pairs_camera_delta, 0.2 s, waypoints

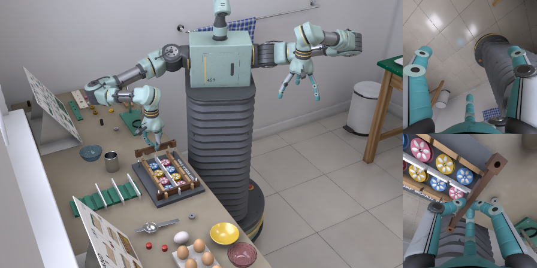R -198 48 1878, 3 84 54, -46 -47 76, 4, tips 0 -16 146, 4 5 145, -7 5 145. L 384 -169 1740, 1 82 57, -93 22 -30, 142, tips 0 82 147, 71 -41 147, -71 -41 147. Base. Camera 1200, -1 -83 -56

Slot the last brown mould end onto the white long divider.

R: position x=+0 y=+4 z=+3 grip=+4 thumb thumb_x=+0 thumb_y=+18 thumb_z=-10 index index_x=-20 index_y=-14 index_z=-16 middle middle_x=+20 middle_y=-12 middle_z=-15 | L: position x=+0 y=+1 z=+0 | base forward=+0 left=+0 turn_left=+0.0
